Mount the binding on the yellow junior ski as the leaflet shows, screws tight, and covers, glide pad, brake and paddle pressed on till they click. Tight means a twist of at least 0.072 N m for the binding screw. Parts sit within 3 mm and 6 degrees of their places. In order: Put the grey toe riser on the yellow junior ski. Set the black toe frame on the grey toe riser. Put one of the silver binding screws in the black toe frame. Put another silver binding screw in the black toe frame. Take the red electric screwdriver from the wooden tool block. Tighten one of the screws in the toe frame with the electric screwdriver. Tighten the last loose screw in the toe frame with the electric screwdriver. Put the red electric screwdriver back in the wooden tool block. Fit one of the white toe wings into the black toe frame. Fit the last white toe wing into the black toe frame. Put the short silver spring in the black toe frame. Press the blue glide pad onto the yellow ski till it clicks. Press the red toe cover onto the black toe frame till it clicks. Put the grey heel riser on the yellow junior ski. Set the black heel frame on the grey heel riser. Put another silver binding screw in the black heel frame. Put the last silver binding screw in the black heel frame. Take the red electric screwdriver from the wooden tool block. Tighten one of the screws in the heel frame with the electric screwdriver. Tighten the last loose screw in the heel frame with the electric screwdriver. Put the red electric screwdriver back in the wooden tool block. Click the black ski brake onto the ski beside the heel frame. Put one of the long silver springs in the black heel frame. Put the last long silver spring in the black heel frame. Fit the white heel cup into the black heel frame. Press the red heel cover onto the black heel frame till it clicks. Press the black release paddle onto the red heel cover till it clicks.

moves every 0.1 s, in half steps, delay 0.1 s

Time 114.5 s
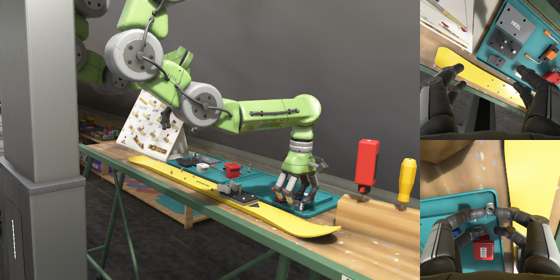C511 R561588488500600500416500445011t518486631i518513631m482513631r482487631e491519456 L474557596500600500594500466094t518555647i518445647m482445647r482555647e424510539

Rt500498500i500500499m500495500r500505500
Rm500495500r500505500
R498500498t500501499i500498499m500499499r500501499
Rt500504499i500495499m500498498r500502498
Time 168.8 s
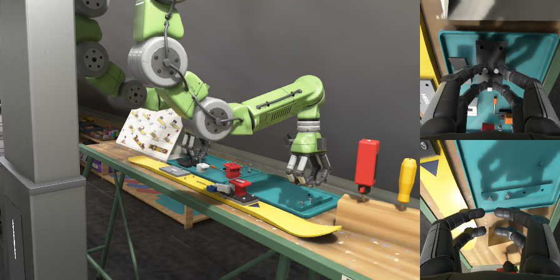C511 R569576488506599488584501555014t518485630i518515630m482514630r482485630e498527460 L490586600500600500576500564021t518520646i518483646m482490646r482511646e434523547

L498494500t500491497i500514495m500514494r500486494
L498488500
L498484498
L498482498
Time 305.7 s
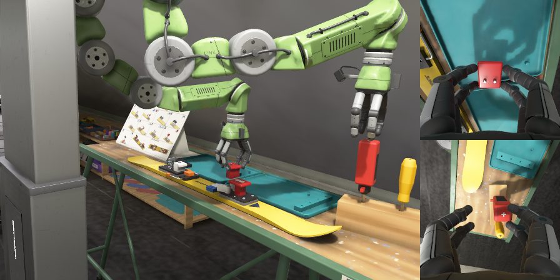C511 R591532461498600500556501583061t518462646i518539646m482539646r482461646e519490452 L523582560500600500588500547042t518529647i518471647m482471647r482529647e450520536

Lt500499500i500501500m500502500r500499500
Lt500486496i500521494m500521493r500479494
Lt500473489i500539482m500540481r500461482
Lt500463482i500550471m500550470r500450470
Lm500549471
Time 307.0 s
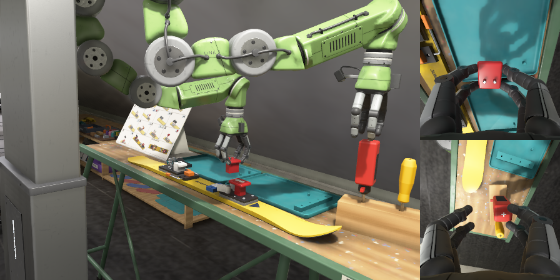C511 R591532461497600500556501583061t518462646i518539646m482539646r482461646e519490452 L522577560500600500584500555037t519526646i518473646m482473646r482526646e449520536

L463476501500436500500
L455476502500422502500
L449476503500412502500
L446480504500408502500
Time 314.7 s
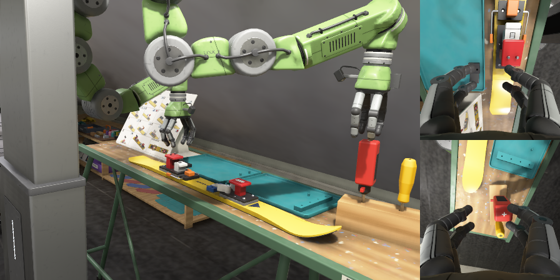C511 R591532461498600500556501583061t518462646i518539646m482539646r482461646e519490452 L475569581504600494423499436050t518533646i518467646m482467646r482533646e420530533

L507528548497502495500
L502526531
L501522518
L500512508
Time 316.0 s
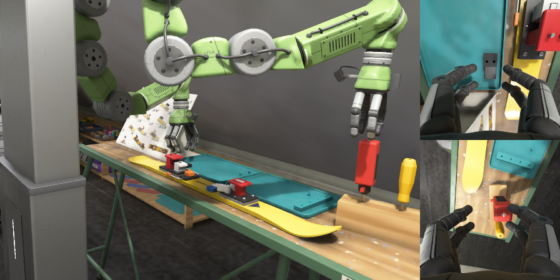C511 R591532461498600500556501583061t518462646i518539646m482539646r482461646e519490452 L477577593507599491423500437045t518530646i518469646m482470646r482531646e424531541

Lt500496500i500504500r500496500
Lt500496499i500505499m500506499r500495499
Lt500487497i500519495m500519495r500481495
Lt500498500i500503500m500503500r500497500
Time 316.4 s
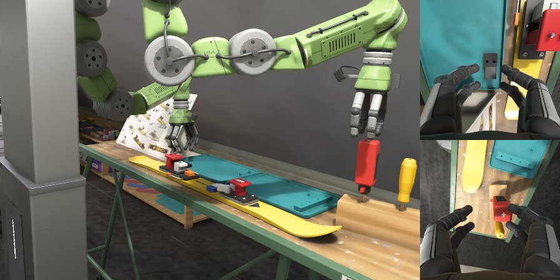C511 R591532461498600500556501583061t518462646i518539646m482539646r482461646e519490452 L477577593507599491423500437035t518525646i518474646m482476646r482526646e424531541

L498506500500498500500t500503501i500497501m500495501r500503501
L498518498500496500500i500491503r500509503
L498530498500496500500m500494501
L498536498
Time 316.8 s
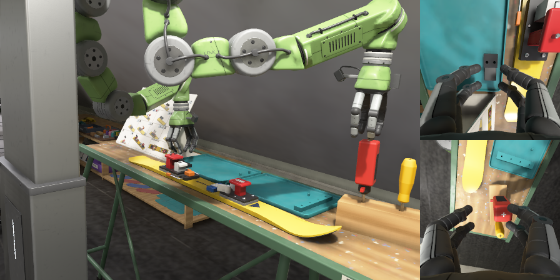C511 R591532461498600500556501583061t518462646i518539646m482539646r482461646e519490452 L477579593507599491424500435034t518525646i518475646m482475646r482525646e424531541

L498534500
L496528499
L496520499
L498510500500500498500
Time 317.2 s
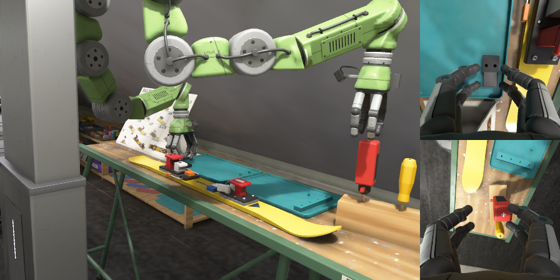C511 R591532461498600500556501583061t518462646i518539646m482539646r482461646e519490452 L477586593507599491424500435036t518526646i518474647m482474646r482526647e424533540

L498502500
hold
hold
Lt500496500i500505500m500504500r500495500
hold
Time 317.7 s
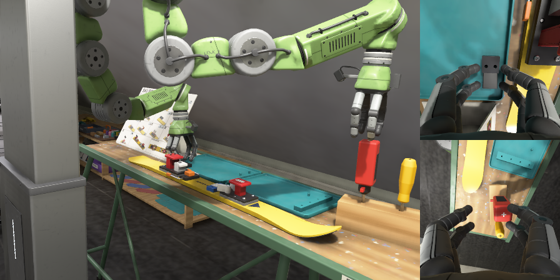C511 R591532461498600500556501583061t518462646i518539646m482539646r482461646e519490452 L477587593507599492424500435036t518526646i518474647m482474646r482526647e423533540

Lt500496500i500505500m500504500r500495500
Li500501500m500501500r500499500
Lt500493498i500512496m500512497r500488496
Lt500483493i500525488m500526489r500474488
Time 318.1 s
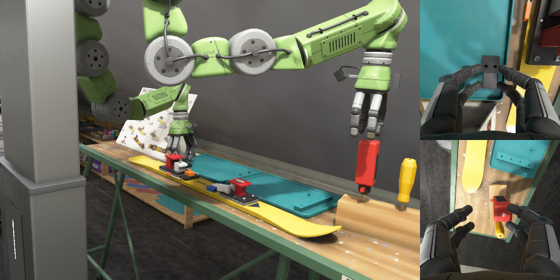C511 R591532461498600500556501583061t518462646i518539646m482539646r482461646e519490452 L477587593507599492424500435026t518522646i518479647m482478646r482522647e423533540

Lt500476488i500535481m500536481r500463480
Lt500484493i500522488m500532484r500467484
L498496500t500510505i500483508m500501501r500499501
L498490500t500511505
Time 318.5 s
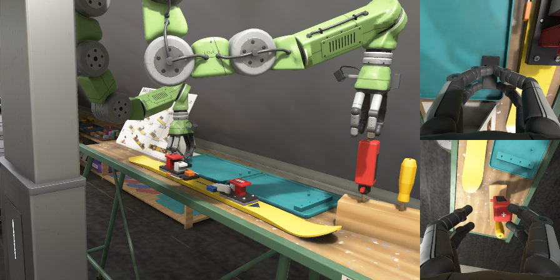C511 R591532461498600500556501583061t518462646i518539646m482539646r482461646e519490452 L477587593507599492424500435000t518509641i518498638m482480646r482520645e423533540

L502486500i500483507m500502501r500499501
L507486503r500497500
L513492505m500504500
L517502505i500499500m500505499r500496499
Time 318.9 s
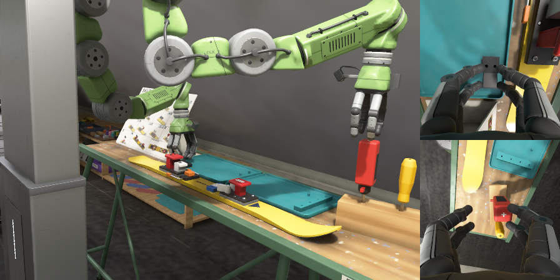C511 R591532461498600500556501583061t518462646i518539646m482539646r482461646e519490452 L478585593508599492424500435022t518519646i518481646m482478647r482522647e424533540

L515508505r500495499
L506508503
L500504502m500506498r500494499
L496504499
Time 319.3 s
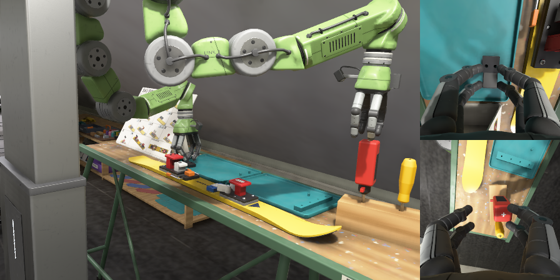C511 R591532461498600500556501583061t518462646i518539646m482539646r482461646e519490452 L482586594507599491424500435023t518519646i518481646m482479648r482522647e426532542

L496504499r500493498
Lm500506498
Lm500507498r500492498
Lr500492498
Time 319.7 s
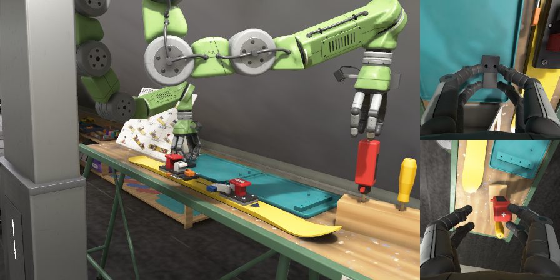C511 R591532461498600500556501583061t518462646i518539646m482539646r482461646e519490452 L481587594507599491424500435023t518519646i518481646m482479647r482521648e426532542

Lr500492497
Lt500506501i500494501m500501498r500499498
L498498500t500510501i500491501m500496498r500504498
L498496500i500491500m500495498r500505498
Lm500494499r500505499
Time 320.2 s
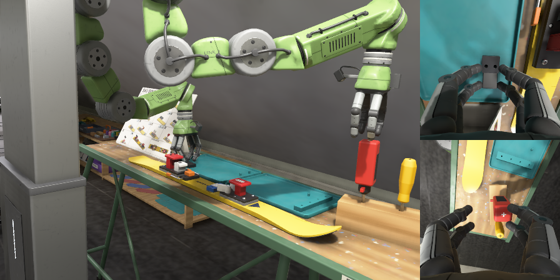C511 R591532461498600500556501583061t518462646i518539646m482539646r482461646e519490452 L481587594507599491424500435032t518524647i518476647m482478646r482522646e426532542

L498496500m500495500r500505500
Li500499500m500496501r500504501
L498488500m500498501
L498476500r500501501
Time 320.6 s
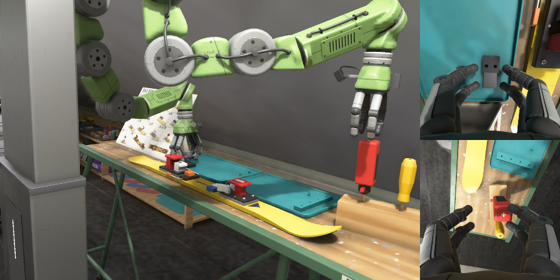C511 R591532461498600500556501583061t518462646i518539646m482539646r482461646e519490452 L481586595507599492424500435042t518529647i518471647m482472646r482528646e426532542

L500464498504500503500
L501460496511500508500
L503466493517500515500
L504480491522500523500
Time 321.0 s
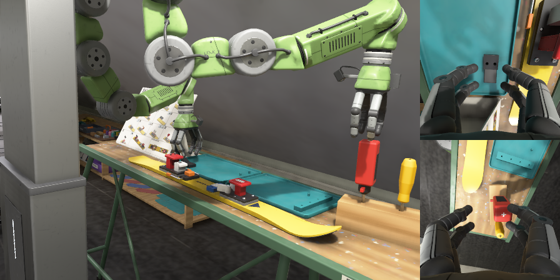C511 R591532461498600500556501583061t518462646i518539646m482539646r482461646e519490452 L482580594505600495424501435043t518529647i518471647m482471646r482529646e427531542

L506494491524500523500
L503508493521500518500
L501512496514500511500
hold
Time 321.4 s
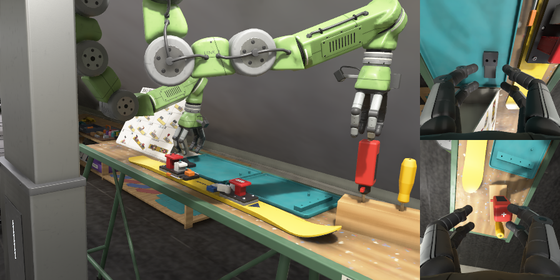C511 R591532461498600500556501583061t518462646i518539646m482539646r482461646e519490452 L482578593490599511424500435043t518529647i518471647m482471646r482529647e429531539

hold
hold
L498512500e502512502
L496526499
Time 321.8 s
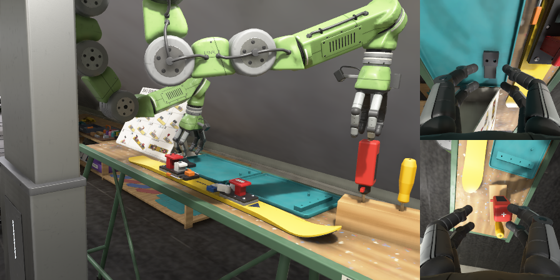C511 R591532461498600500556501583061t518462646i518539646m482539646r482461646e519490452 L483579593489598514424500435043t518529647i518471647m482471646r482529647e429531538

L496534499
L498534502
L498534500
L498526500
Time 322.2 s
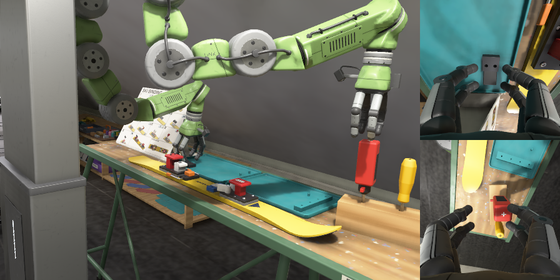C511 R591532461498600500556501583061t518462646i518539646m482539646r482461646e519491452 L482585593488598514424500435043t518529647i518471647m482471646r482529647e429534538

L498512500
hold
hold
Lt500496499i500503500m500502500r500497500
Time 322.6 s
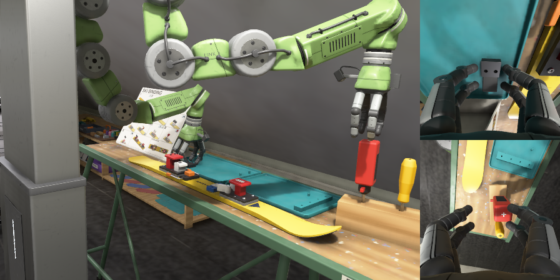C511 R591532461498600500556501583061t518462646i518539646m482539646r482461646e519491452 L482589593489598514424500435043t518529647i518471647m482471646r482529647e429534538

Lt500494499i500505500m500504500r500495500
Li500505500m500504500
Lt500495500i500505500m500504500r500495500
Lt500496500i500505500m500504500r500495500
Lt500501500i500501500m500504500r500495500
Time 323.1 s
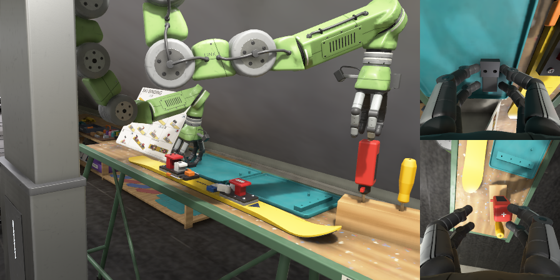C511 R591532461498600500556501583061t518462646i518539646m482539646r482461646e519491452 L483589593489598514424500435032t518524646i518475647m482475646r482524646e429534538

Lm500504501r500495500
Lm500504500r500500499
Lt500491498i500512496m500510497r500489496
Lt500477491i500532486m500529486r500470486
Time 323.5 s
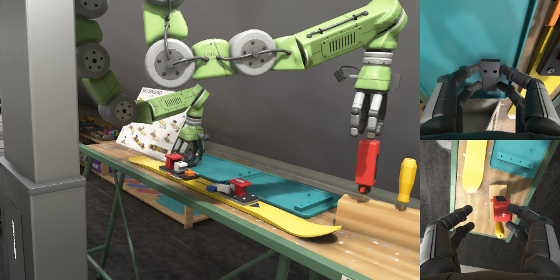C511 R591532461498600500556501583061t518462646i518539646m482539646r482461646e519491452 L483589593489598514424500435033t518525646i518476647m482478647r482521647e429534538

Lt500466483i500546473m500543473r500455473
Lt500465481i500548469m500546470r500453469
hold
L498492500
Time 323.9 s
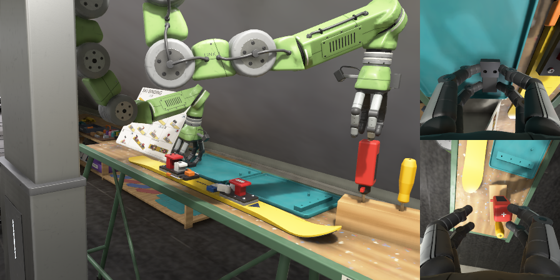C511 R591532461498600500556501583061t518462646i518539646m482539646r482461646e519491452 L482589593489598514424500435027t518521646i518478646m482480645r482519646e429534538

L498486500
L496482499
L496482497
L493474493
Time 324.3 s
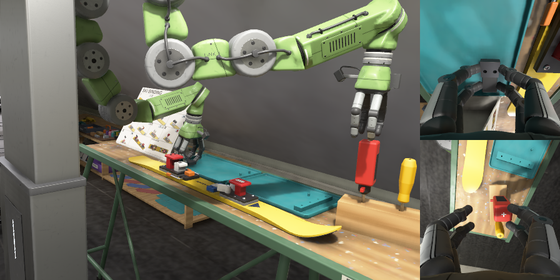C511 R591532461498600500556501583061t518462646i518539646m482539646r482461646e519491452 L482586593489598514424500435027t518521645i518478646m482480645r482519646e429534538

L487464481
L478450463
L470438445
L461434427500500502500
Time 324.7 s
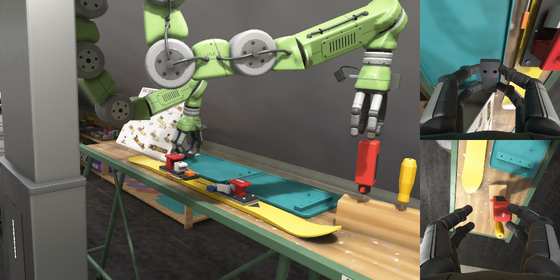C511 R591532461497600500556501583061t518462646i518539646m482539646r482461646e519491452 L480578588489598514424501435027t518521645i518478646m482480645r482519646e426534535

L455440416
L458458421
L464480434
L474498454
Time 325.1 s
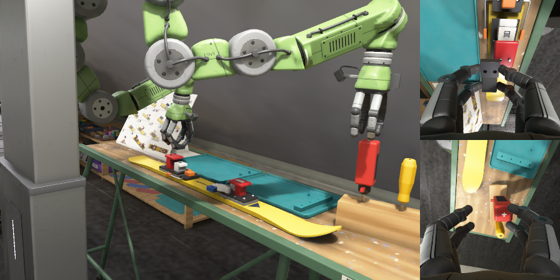C511 R591532460497600500556501583061t518462646i518539646m482539646r482461646e519491452 L471567572489598515424501435027t518521645i518478646m482480645r482519646e417531527

L481508470
L489508484
hold
hold
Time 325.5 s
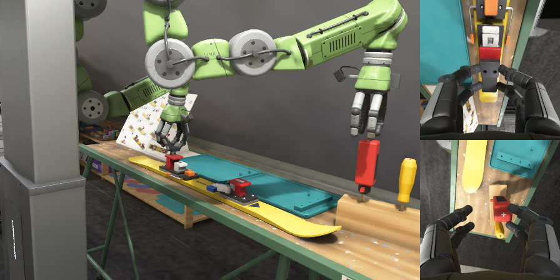C511 R591532461497600500556501583061t518462646i518539646m482539646r482461646e519491452 L468568566488598514424500435027t518521645i518478646m482480645r482519646e411531524

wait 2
L498500500
L500504500
L500508502498500498500
L498510502
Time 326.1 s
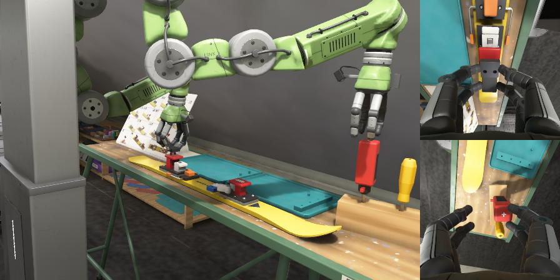C511 R591532461498600500556501583061t518462646i518539646m482539646r482461646e519491452 L469568566488598514424500435027t518521645i518478646m482480645r482519646e411531524

L498510502e498502500
L498510500e498498498
L498510500e498500498
Le500502500
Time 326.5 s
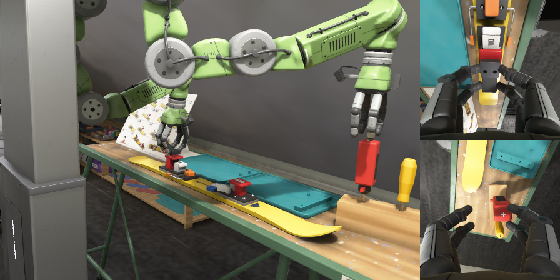C511 R591532461498600500556501583061t518462646i518539646m482539646r482461646e519491452 L469570566489599513424500435027t518521645i518478646m482480645r482519646e411532523

L498500500
hold
hold
L496502499
L496506499
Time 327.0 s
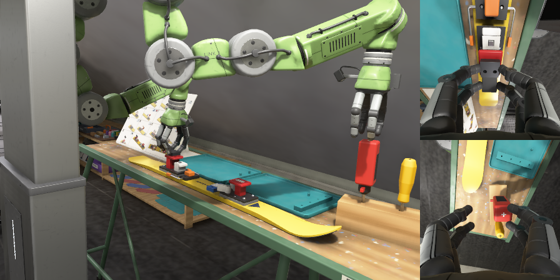C511 R591532461498600500556501583061t518462646i518539646m482539646r482461646e519491452 L469571566489599513424500435027t518521645i518478646m482480645r482519645e411532523

L498510500
L498514500
L496518499
L496522499
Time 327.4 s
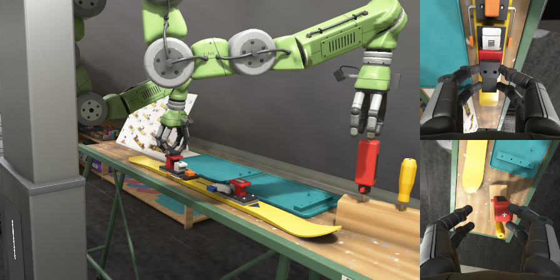C511 R591531460498600500556501583061t518462646i518539646m482539646r482461646e519491452 L469572566490599514424501435027t518521645i518478645m482480645r482519645e411533523

L498526500
L500500502500500500500
L498500500
hold
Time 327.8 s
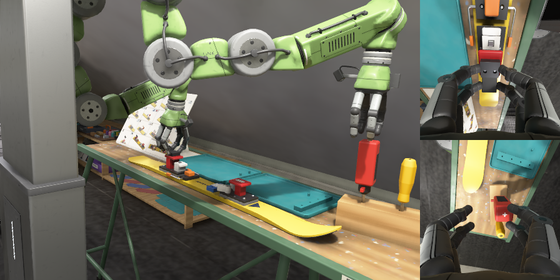C511 R591532460498600500556501583061t518462646i518539646m482539646r482461646e519491452 L469572566490599514424501435027t518521645i518478646m482480645r482519645e411533523

L498502500
L498502500500500500500
hold
Lt500467483i500546472m500543473r500456472
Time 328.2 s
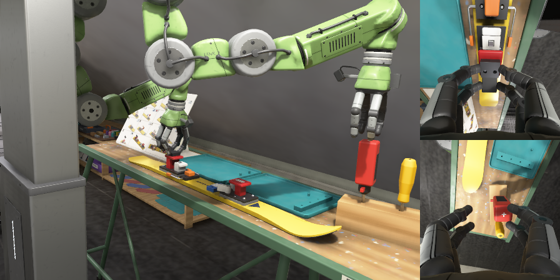C511 R591532461498600500556501583061t518462646i518539646m482539646r482461646e519491452 L469572566490599514424501435027t518521645i518478645m482480645r482519645e410533523

L498502500t500483493i500525490m500523490r500476490
Lt500501500i500501500m500501500r500499500
L496500499i500499500m500499500r500501500
L496500499498500502500t500501500i500499500m500499500r500501500
L496498499t500501500i500499500m500499500r500501500e502490500
L498498500500500500500t500503500i500498500m500498500r500502500e500490500
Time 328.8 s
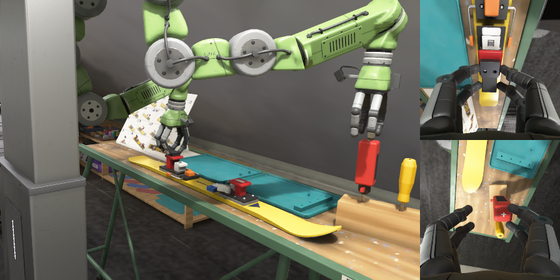C511 R591532461498600500556501583061t518462646i518539646m482539646r482461646e519491452 L469572566489599513424500435032t518523646i518476646m482477646r482521646e410533523

L498488500t500504500i500497500m500497500r500503500
L496472499t500502500
L496462499t500501500m500497500r500505500
L498464500t500501500i500499500m500497500
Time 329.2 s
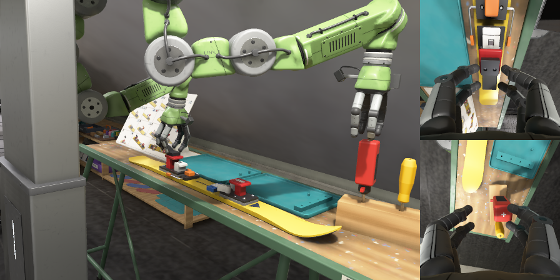C511 R591532461498600500556501583061t518462646i518539646m482539646r482461646e519490452 L469569566489599513424500435038t518527646i518473646m482475646r482524646e410530523

L498476500t500502501m500497501r500504501
Li500499501
hold
Li500499500
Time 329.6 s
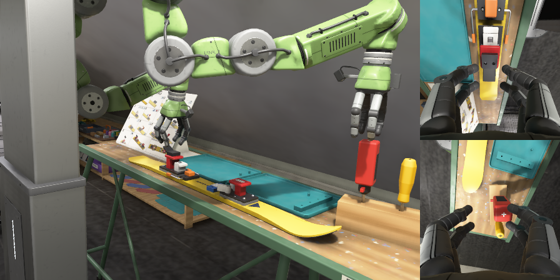C511 R591532461498600500556501583061t518462646i518539646m482539646r482461646e519490452 L469564566489599513424500435041t518529646i518472646m482472646r482528647e411527523

hold
hold
hold
hold
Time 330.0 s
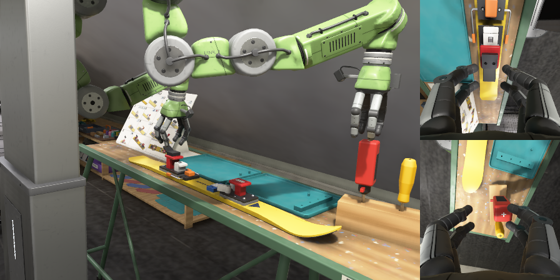C511 R591532461498600500556501583061t518462646i518539646m482539646r482461646e519490452 L469564566489599513424500435042t518529647i518471646m482471647r482529647e411527523

hold
hold
hold
hold
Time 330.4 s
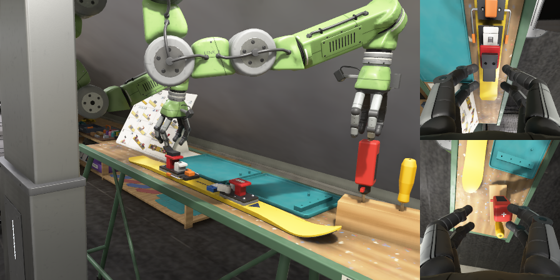C511 R591532461498600500556501583061t518462646i518539646m482539646r482461646e519490452 L469564566489599513424500435042t518529647i518471646m482471647r482529647e411527523

done
